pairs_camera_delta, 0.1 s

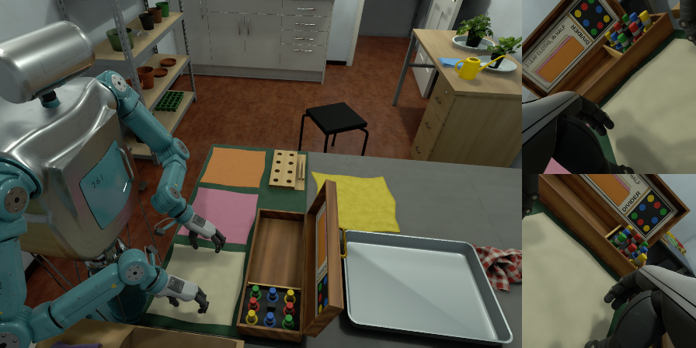R -205 371 924, 0 75 66, 99 9 -10, 58, tips 15 11 124, 21 83 125, 4 83 125. L -179 241 1072, 0 76 66, -99 -9 10, 58, tips 15 -10 125, 21 -83 126, 4 -83 125. Base. Camera 927, 0 -75 -66

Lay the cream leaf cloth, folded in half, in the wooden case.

R: position x=+1 y=+6 z=+5 rotation rx=-0.2 ry=-0.4 rz=+0.0 grip=+1 thumb thumb_x=+0 thumb_y=+0 thumb_z=+0 index index_x=+0 index_y=+0 index_z=+0 middle middle_x=+0 middle_y=+0 middle_z=+0 | L: position x=+0 y=+7 z=+5 rotation rx=+0.0 ry=-0.2 rz=+0.2 grip=+1 index index_x=+0 index_y=+1 index_z=+0 middle middle_x=+0 middle_y=+0 middle_z=+0 | base forward=+0 left=+0 turn_left=+0.0
